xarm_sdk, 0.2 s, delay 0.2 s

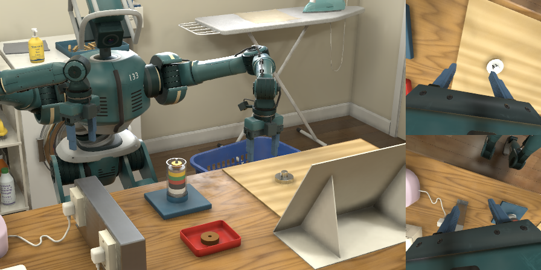R 401 -198 206, 0 -1 -100, -50 87 -1, 66. L 518 314 109, -1 0 -100, -5 100 0, 76. Base. Camera 2027 -637 902, -83 41 -38, 45 89 0
right.set_servo_cartesian([401.2, -198.5, 205.6, -179.7, -0.1, -150.2])
right.set_gripper_position(512)
left.set_servo_cartesian([518.4, 313.7, 109.4, -180.0, -0.5, -176.9])
left.set_gripper_position(584)
base.move(0.0, 0.0, 0.0)

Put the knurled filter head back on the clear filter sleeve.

right.set_servo_cartesian([401.2, -198.5, 205.7, -179.6, 0.0, -150.2])
left.set_servo_cartesian([523.3, 388.8, 79.2, -180.4, -0.2, -161.5])
base.move(-0.2, 0.1, 0.0)
